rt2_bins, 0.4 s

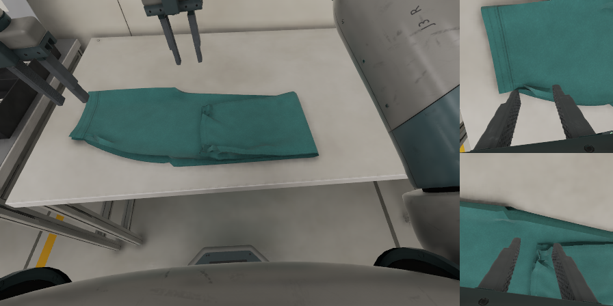R 666 87 150, -8 -10 -99, 1 -100 10, 50. L 517 358 152, 8 -10 -99, 1 -99 10, 51. Base. Head -3 57. Camera 126 -1 492, 54 -3 -84, -5 -100 0

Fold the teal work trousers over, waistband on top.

0 128 128 128 128 128 128 156 128 114 128 128 128 128 154 129 142 128 128 128
